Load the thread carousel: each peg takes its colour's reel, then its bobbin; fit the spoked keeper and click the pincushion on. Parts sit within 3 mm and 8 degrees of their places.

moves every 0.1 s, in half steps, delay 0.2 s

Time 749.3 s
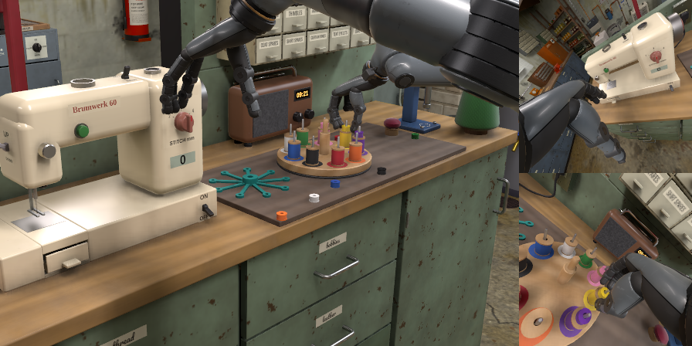C519 R555610647498600501428497569030t516524623i526570625m506570625r487540564e665573628 L486558491500600500595500468096t517513622i529394623m506393625r482393621e558524410

R500456518
R500458541
R499484568
R499518584
R498544587500502500500
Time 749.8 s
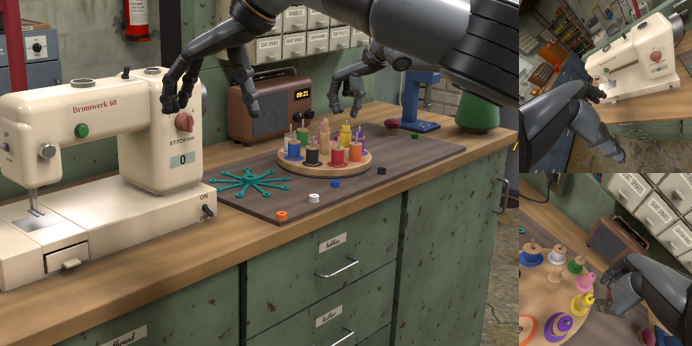C519 R555601656498600501428497569030t516524624i526570625m506570625r487540566e663569629 L486558491500600501595500468096t517513622i529394623m506393625r482393621e558524410

R499556581 L500500500
R499562571
R499562555
R501550536
R501534517
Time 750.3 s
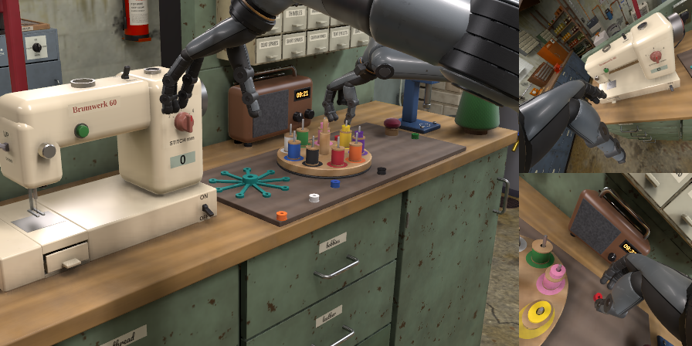C519 R554616676498600501428498570030t516524624i526570625m506570625r487540566e658574628 L486558491500600500595500468096t517513622i529394623m506393625r482393621e558524409

R499518506
hold
hold
hold
R503518500
R503532500500502500500t500503500i500497500m500497500
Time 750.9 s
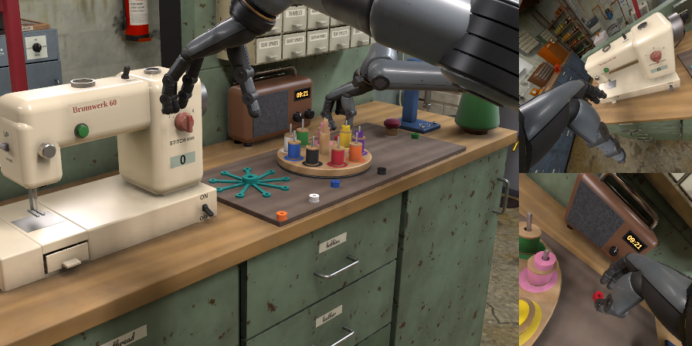C519 R554620678498600502429497570030t516524624i526570625m506570625r487540566e657576628 L486558491500600500595500468096t517513622i529394623m506393625r482393621e558524409

R503530500t500508500i499492500m500491500
R500516500t500507500i499493500m500494500
Rt501505499i500498499m500498499
Rt501510498i500496499m500496498r500500497
Rt502513496i500494498m500494497
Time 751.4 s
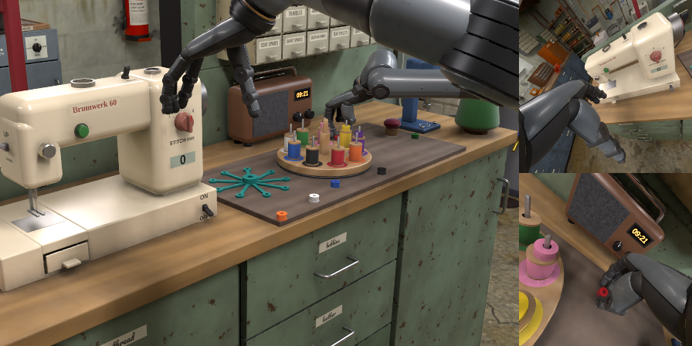C519 R554625678498600502429497571017t516530624i525563625m506563625r487540566e657578627 L486558491500600500595500468096t517513622i529394623m506393625r482393621e558524409

Rt501511497m500494498r500500497
Rr500500497
hold
Rr500500497
Rr500500497
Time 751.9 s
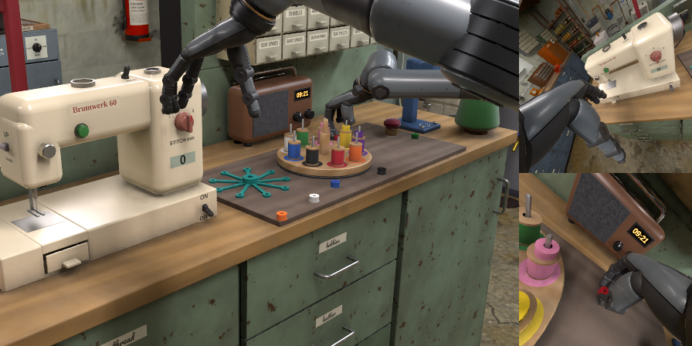C519 R554626678498600501429497571012t517534623i525563624m506562624r487541562e657578627 L486558491500600500595500468096t517513622i529394623m506393625r482393621e558524409

R502502499
Rr500501498
R503502500
hold
R501502502r500501499
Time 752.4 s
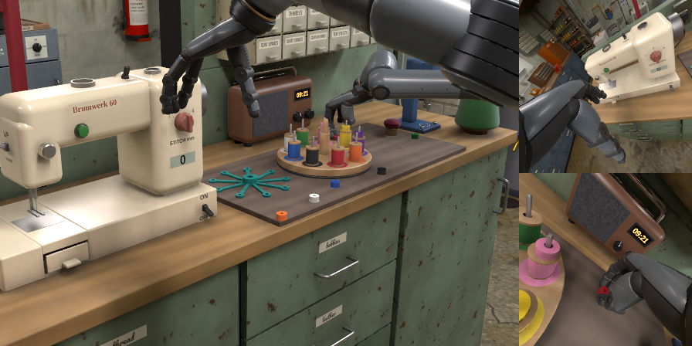C519 R554626678498600502429497571012t517534623i525563624m506562624r487541558e657578627 L486558491500600500595500468096t517513622i529394623m506393625r482393621e558524409

hold
R501494502
R503476500500498500500
R501450494500496500500
R498424481500494500500e510464512
R493416459500494500500
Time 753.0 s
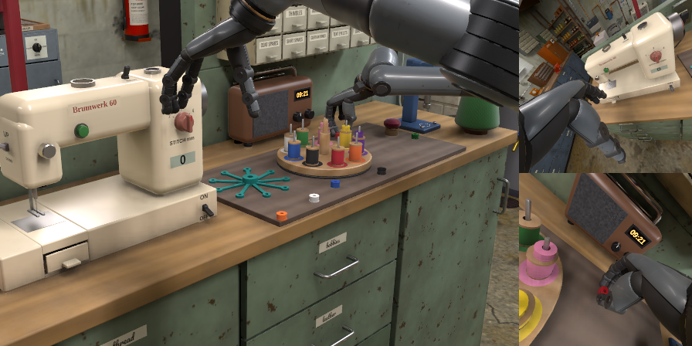C519 R555621678498600501428498570012t517534623i525563624m506562624r486542557e658576627 L486558492500600500595500468096t517513622i529394623m506393625r482393621e558524409

R489422436500494500500
R489436421500492500500
R489450414500492500500t499509497
R488462406499494498500
R488468404499494498500
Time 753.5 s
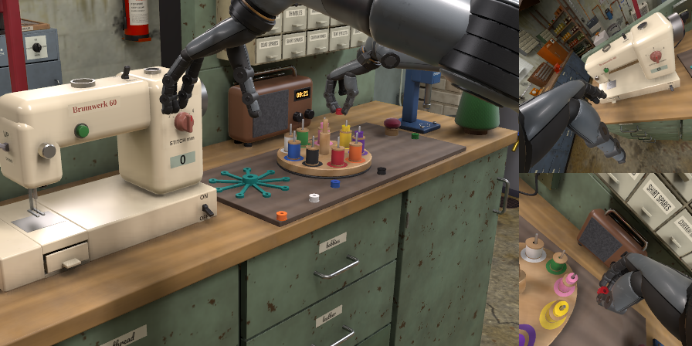C519 R553602661498600502424497565012t517534623i525563624m506562624r486542557e661569629 L486558491500600500595500468096t517513622i529394623m506393625r482393621e558524409

R487476399500492500500
R487484399500492500500
R487492399497494500500e482506500
R487500399497494500500e479508499
R488510404499492498500
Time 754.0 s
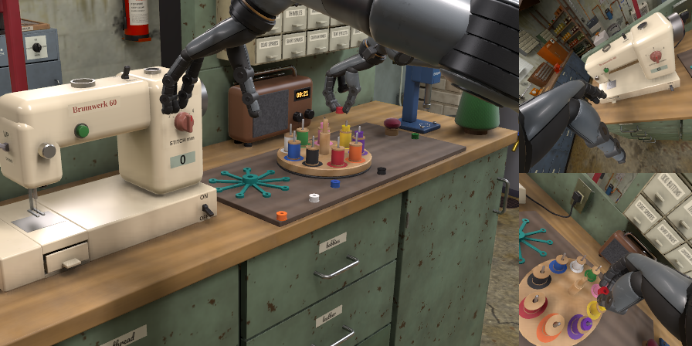C519 R550596634498600502420497560012t516533623i525562624m506562624r486542557e659570629 L486558491500600500595500468096t517513622i529394623m506393625r482393621e558524409

R489520411500492500500
R491526429500494500500
R496528460499496498500
R499522486497496500500
hold
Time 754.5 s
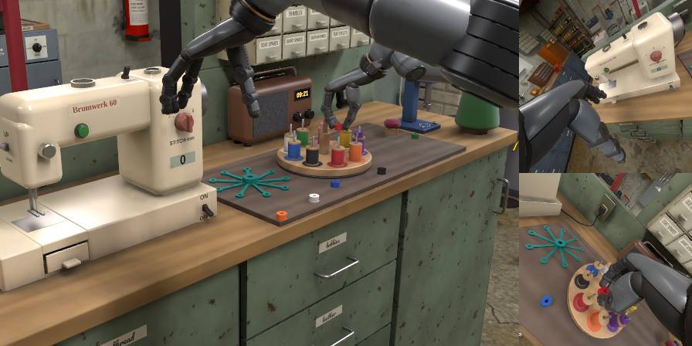C519 R547601613498600502417498555012t516533623i525562624m506562624r486542557e653575628 L486558491500600500595500468096t517513622i529394623m506393625r482393621e558525409

R501502502
hold
L500500500
R499500498t502509498 L500500500
hold
R500506500
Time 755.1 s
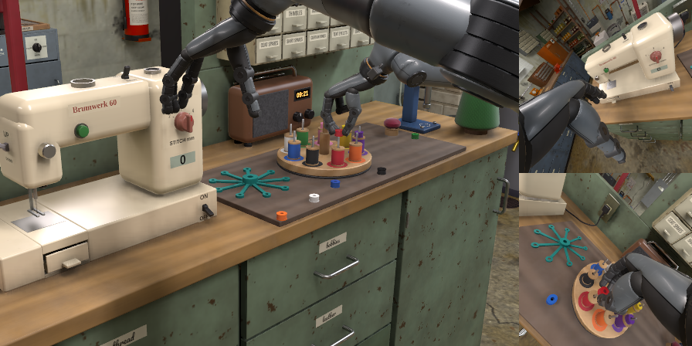C519 R547603613498600501416498554012t516533623i525562624m506562624r486542557e654576628 L486558491500600500595500468096t517513622i529394623m506393625r482393621e558525410

R499512498
R499518498t500510497i500494499
R500522500
R500524500
R500520500t500508498i500495499m500496499
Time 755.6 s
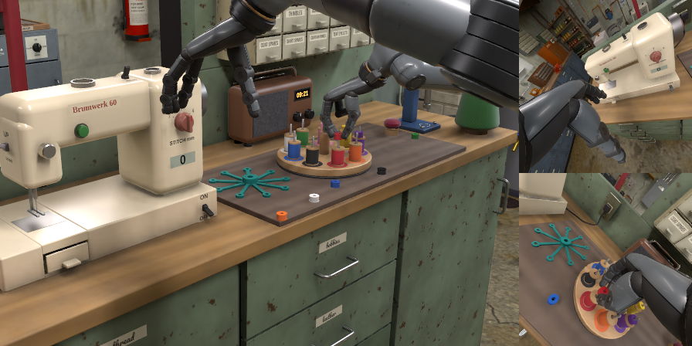C519 R547606613498600500416498555012t517533623i525562624m506562624r486542557e654577627 L486558491500600500595500468096t517513622i529394623m506393625r482393621e558525410

R500514500t500503499i500499499m500499499
R500510500t500499500i500501500m500501500
Ri500502500m500501500
Rt500498500i500502500m500502500
Rt500498500i500503500m500502500
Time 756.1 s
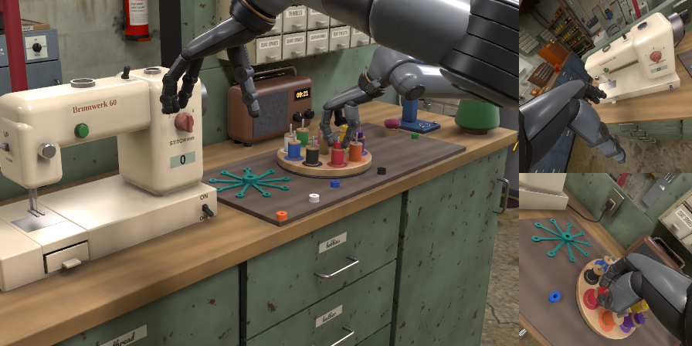C519 R547610613498600501416498555015t516532623i525563624m506563624r486542557e655579626 L486558491500600500595500468096t517513622i529394623m506393625r482393621e558525410

Rt501494500i501505500m500506500r500499501
Rt501494500r500499505
Rt500495500i500503500r500498506
R502496499t500497500r500499506
R502482499500496500500i500501500r500499505
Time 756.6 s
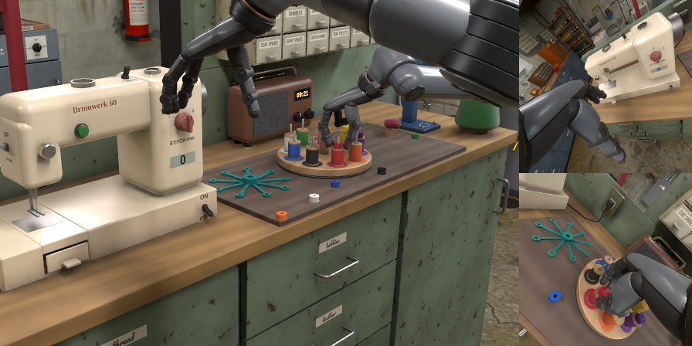C519 R547610613498600500416498555027t517526623i526569624m506569624r487541560e655579626 L486558491500600500595500468096t517513622i529394623m506393625r482393621e558525410

R500466497500494500500
R497460484500490500500r500500502
R493468467500488500500
R491506448500488500500
R488546435500488500500
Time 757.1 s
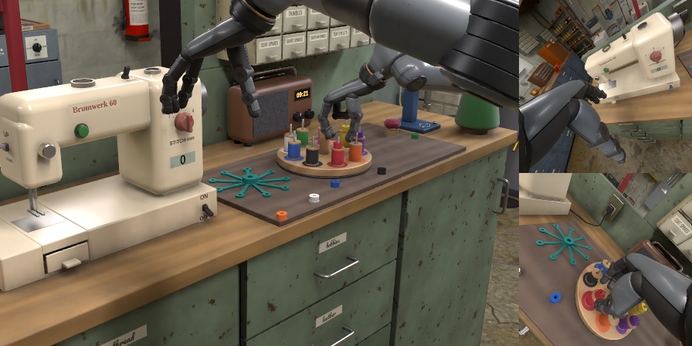C519 R547603610498600500413498549029t517524623i526570624m506570624r487540566e653577627 L486558492500600500595500468096t517513622i529394623m506393625r482393621e558525410

R489570436500488500500
R490574446500488500500e493530485
R495560465500490500500
R498538481501492502500
R501520492
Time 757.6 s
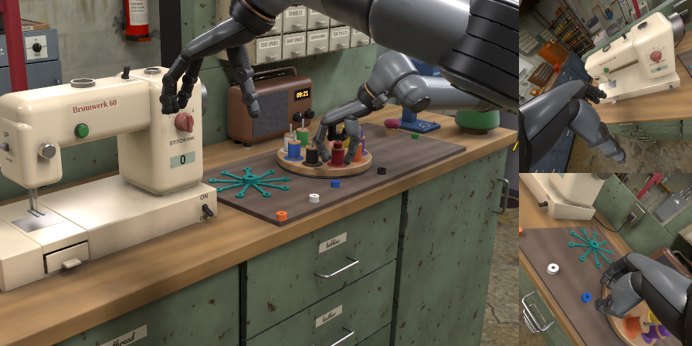C519 R544617595498600500408498540030t517524623i526570624m506570624r487540566e650584624 L486558491500600500595500468096t517513622i529394623m506393625r482393621e558524409

R502506499500498500500
hold
hold
hold
hold
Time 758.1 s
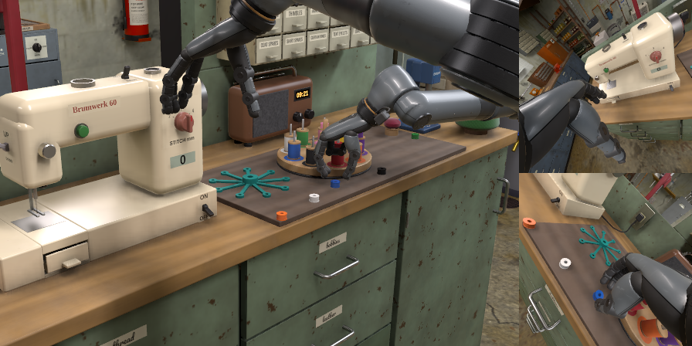C519 R544620593498600501407498537030t517524623i526570624m506570624r487540566e650585623 L486558491500600500595500468096t517513622i529394623m506393625r482393621e558524409

hold
R499498498
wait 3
R501518502498500501500
R501532502t500502500i500498500m500498500
R501528502t500507500i499492500m500493500
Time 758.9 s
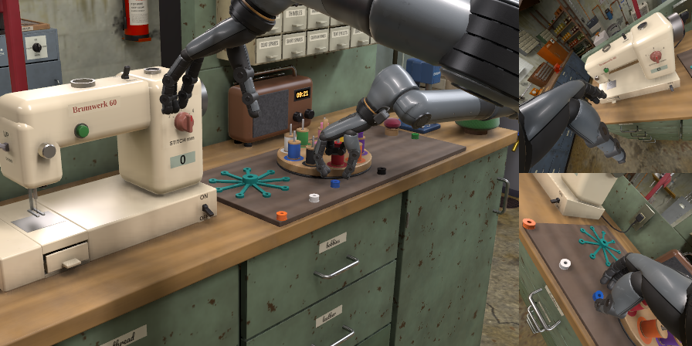C519 R544622593497600500407497537030t517524623i526570624m506570624r487540566e650586623 L486558491500600500595500468096t517513622i529394623m506393625r482393621e558524409

R500516500t500511500i499489500m500489500
Rt500502500i500499500m500499500
Rt501507498i500498499m500498499r500500498
Rt501511497i500496498m500496498r500500497
Rt501513497i499494498m500494498r500500497
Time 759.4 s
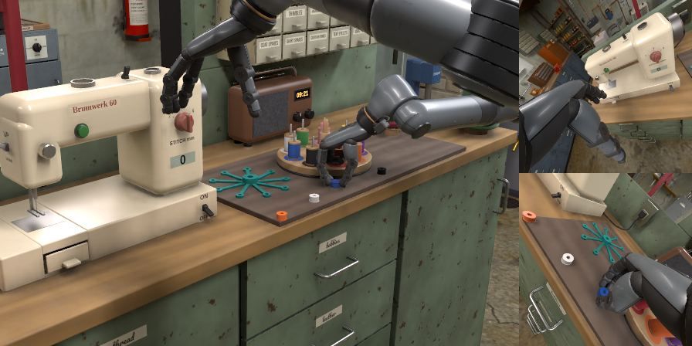C519 R544625593497600500407497537016t517531623i525563624m506563624r487540566e651587622 L486558491500600500595501468096t517513622i529394623m506393625r482393621e558524409

Rt501510498r500500497
Rt501510497r500500497
R500500503r500500497
R501484502i500495499r500500497
R498460501500502500500
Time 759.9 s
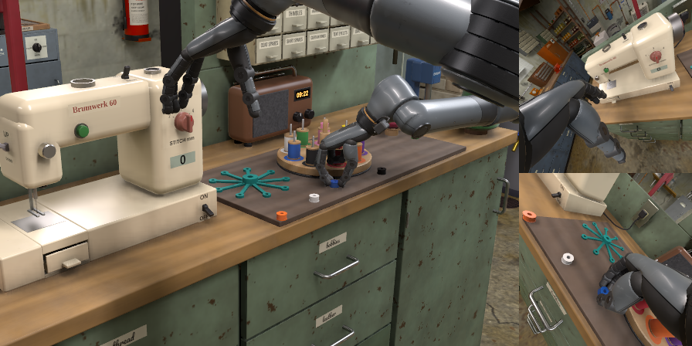C519 R544625593497600500407497537012t517534623i525562624m506562624r487540561e651587622 L486558491500600500595500468096t517513622i529394623m506393625r482393621e558524409

R494430508500504500500r500501498
R485408520500506500500
R472412538500506500500e467460517
R460428559500506500500i500494498m500495498r500501499
R448448576500506500500
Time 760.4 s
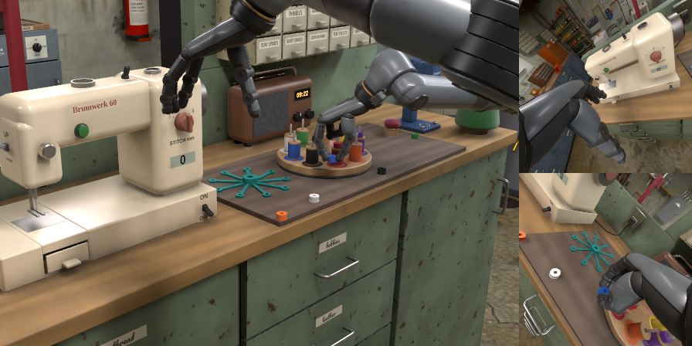C519 R541607598497600500409497540012t517534623i525562624m506562624r487541558e646580625 L486558491500600500595501468096t517513622i529394623m506393625r482393621e558524409

R443468582500506500500
R443488582502506499500r500501499
R447502577
R460512556501504502500
R478516533
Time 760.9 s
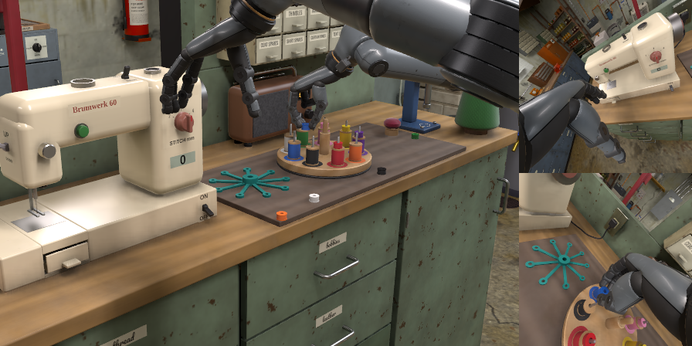C519 R526600619498600500411498545012t517534623i525562624m506562624r486543557e636575625 L486558491500600500595501468096t517513622i529394623m506393625r482393621e558525410

R491510515501502502500
R499502506
hold
R502502499
hold
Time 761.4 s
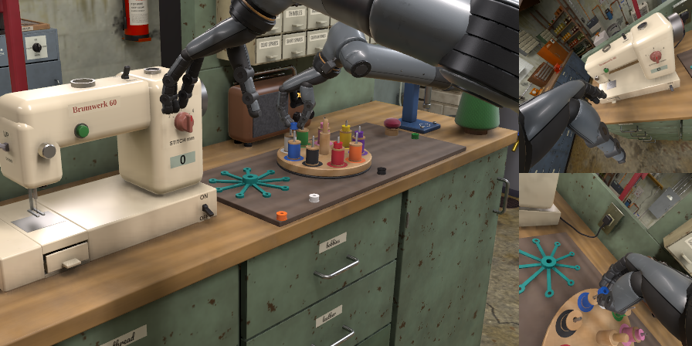C519 R523602624498600501411497546012t517534623i525562624m506562624r486543556e634575625 L486558491500600500595500468096t517513622i529394623m506393625r482393621e558525410

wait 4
R499502498
R499504496
R500508497
R502512499
R500516500
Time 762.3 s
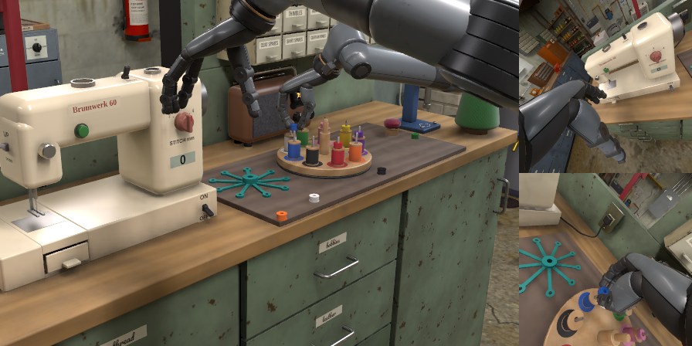C519 R523603623498600501411497546012t517534623i525562624m506562624r486543556e634576625 L486558491500600500595500468096t517513622i529394623m506393625r482393621e558525410

R500522500
R500524500
R500520500t500507498i500496499m500496499
R500514500t500502500i500499500m500499500
R500508500t500499500i500501500m500501500
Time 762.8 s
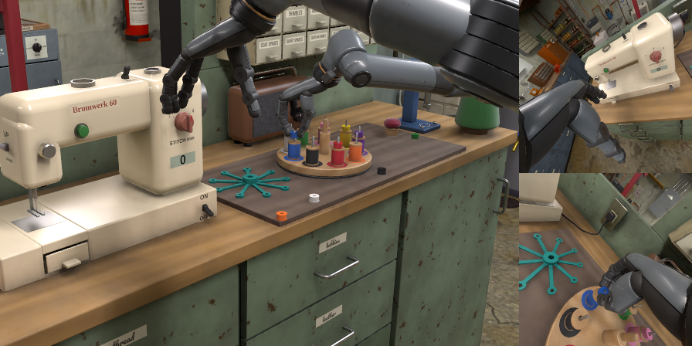C519 R523608623498600501411497546012t517533623i525562624m506562624r486543556e635578624 L486558492500600500595500468096t517513622i529394623m506393625r482393621e558525410

R500504500t500499500i500501500m500501500
Rt500499500i500502500m500502500
Rt500498500i500503500m500503500
Rt500494500i501505500m500506500r500499502
Rt500494500i500505500r500499505
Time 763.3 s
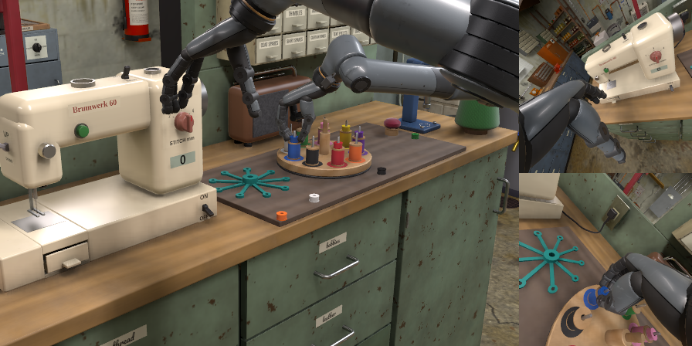C519 R523610623498600501411497546017t517531623i525564624m506564624r486543556e635578624 L486558491500600500595500468096t517513622i529394623m506393625r482393621e558525410

Rt500495500r500498506
R502496499r500498506
R502484499500498500500i500501500r500499505
R500470497500496500500t500499500m500501500e498480507
R501456489500492500500r500500502
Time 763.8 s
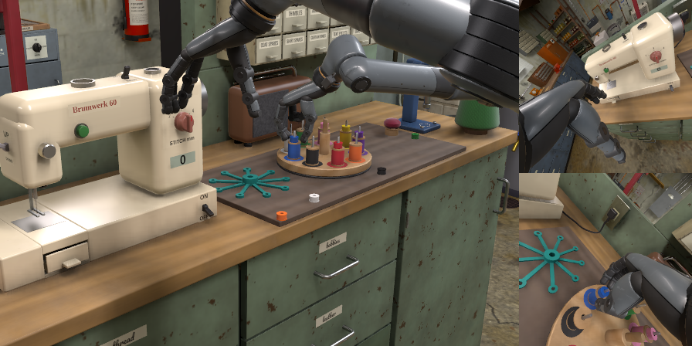C519 R523609623498600501411497546028t516525623i526569624m506569624r487540565e635578624 L486558491500600500595500468096t517513622i529394623m506393625r482393621e558525410

R504454476500490500500
R508472447500492500500
R512496420500492500500
R515516408499492498500
R514524406499490498500
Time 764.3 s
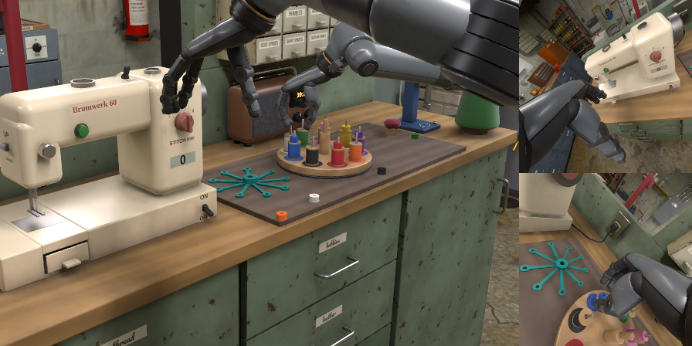C519 R525601612497600501408497539030t516524623i526570624m506570624r487540566e634576625 L486558491500600500595500468096t517513622i529394623m506393625r482393621e558524409

R513530409500490500500
R515536411500492500500
R513540412500492500500
R513544415500490500500e489524483
R512546423499490498500
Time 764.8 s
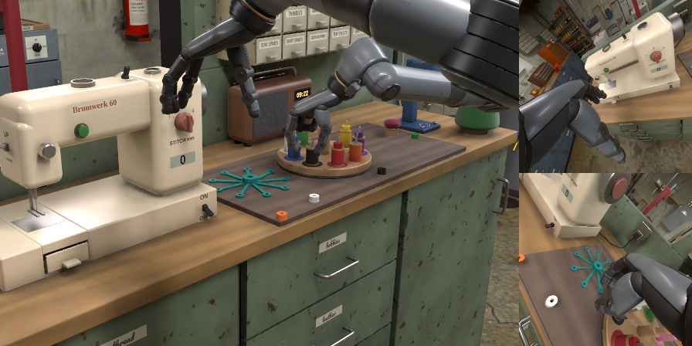C519 R529609587497600501405497531030t516524623i526570624m506570624r487540566e632583620 L486558491500600500595500468096t517513622i529394623m506393625r482393621e558524410

R511546434499492498500
R507538455498492501500
R504528476498494501500
R502514493
R502504499500498500500
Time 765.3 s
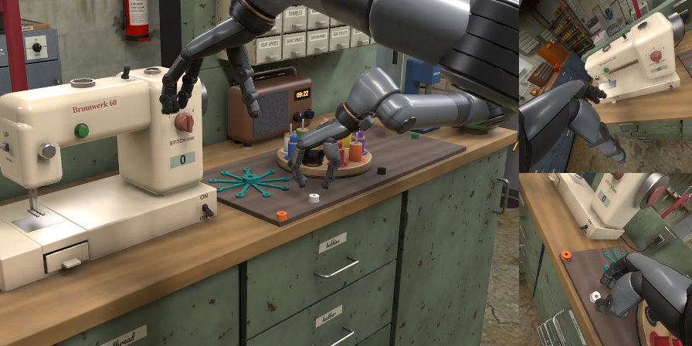C519 R531620572497600500403497524030t516524623i526570624m506570624r487540566e631589617 L486558491500600500595500468096t517513622i529394623m506393625r482393621e558524410

hold
R500500500
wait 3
R498498501
hold
hold
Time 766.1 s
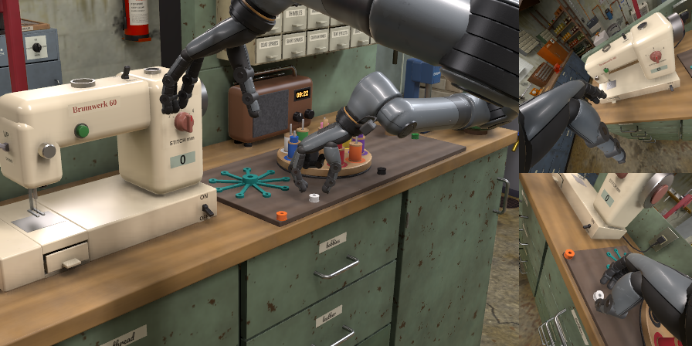C519 R531620572497600500403497523030t516524623i526570624m506570624r487540566e631589617 L486558491500600500595500468096t517513622i529394623m506393625r482393621e558524409

hold
R501516502
R503532500t500501500i500499500m500498500
R503530500t500507500i499493500m500492500
R501516502t500510500i499489500m500489500
Rt500505500i500495500m500496500
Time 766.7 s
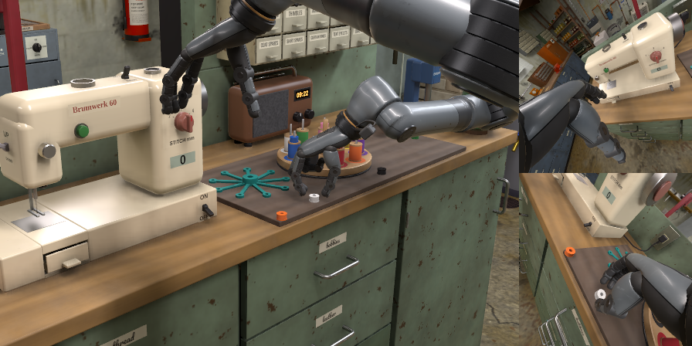C519 R531624572497600500403498523028t516525623i526569624m506569624r487540566e633590616 L486558491500600500595500468096t517513622i529394623m506393625r482393621e558524409

Rt501504500m500499500r500500499
Rt501508498i500498499m500498499r500500497
Rt502512497i500496499m500495498
Rr500500497
Rt501510497i500494498m500494498r500500497
